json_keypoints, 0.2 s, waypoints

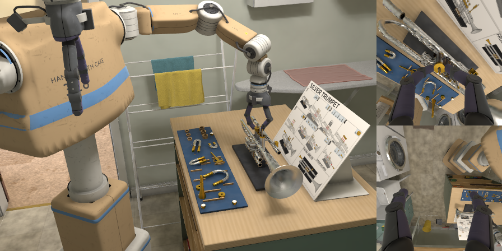R 297 -258 569, 0 0 -100, -57 82 0, 126, tips 0 -74 146, 0 74 147. L 417 493 157, 0 1 -100, 98 -22 0, 19, tips 0 18 146, 0 -17 146. Base. Camera 728 -716 784, -40 80 -44, 91 42 -6
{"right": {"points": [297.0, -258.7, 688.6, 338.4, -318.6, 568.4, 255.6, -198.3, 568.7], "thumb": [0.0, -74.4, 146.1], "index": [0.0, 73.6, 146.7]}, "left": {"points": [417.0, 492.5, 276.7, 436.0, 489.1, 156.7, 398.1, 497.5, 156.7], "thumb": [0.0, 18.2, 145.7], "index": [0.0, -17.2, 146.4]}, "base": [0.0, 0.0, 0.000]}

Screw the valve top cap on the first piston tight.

{"right": {"points": [297.7, -259.1, 688.7, 338.0, -318.9, 568.2, 255.8, -198.1, 569.3]}, "left": {"points": [417.5, 492.2, 277.5, 439.1, 493.8, 157.5, 395.5, 491.9, 157.5], "thumb": [0.0, 20.9, 145.7], "index": [0.0, -19.8, 146.3]}, "base": [0.5, -0.2, -0.001]}
